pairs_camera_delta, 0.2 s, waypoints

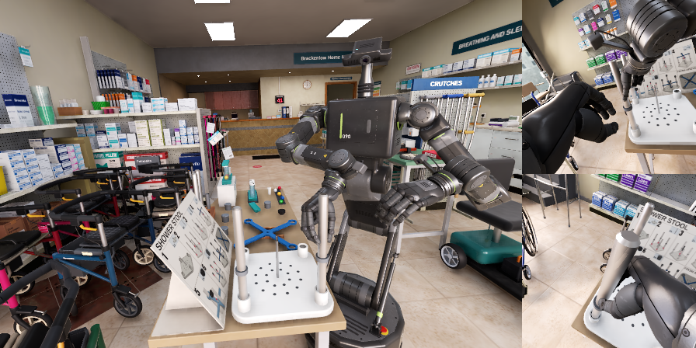R 160 169 618, 10 99 -14, -98 7 -19, 17, tips 15 29 125, 24 62 126, 6 60 125, -10 43 56, -22 42 51. L 325 110 617, -51 78 35, 81 30 51, 11, tips 15 -34 125, 21 -60 125, 4 -60 125, -12 -61 122, -28 -63 110. Base. Camera 552, -4 -96 -26

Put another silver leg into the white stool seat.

R: position x=+0 y=+17 z=+5 rotation rx=+0.0 ry=+0.0 rz=-0.1 grip=-15 thumb thumb_x=+1 thumb_y=+15 thumb_z=-4 index index_x=-1 index_y=-7 index_z=-2 middle middle_x=+0 middle_y=-8 middle_z=-4 ring ring_x=+0 ring_y=+0 ring_z=+0 little little_x=+1 little_y=-1 little_z=+1 | L: position x=+0 y=+0 z=+0 grip=+1 thumb thumb_x=+0 thumb_y=+1 thumb_z=+0 index index_x=+0 index_y=+0 index_z=+0 middle middle_x=+0 middle_y=+0 middle_z=+0 ring ring_x=+0 ring_y=-1 ring_z=+0 little little_x=+0 little_y=+0 little_z=+0 | base forward=+0 left=+0 turn_left=+0.0
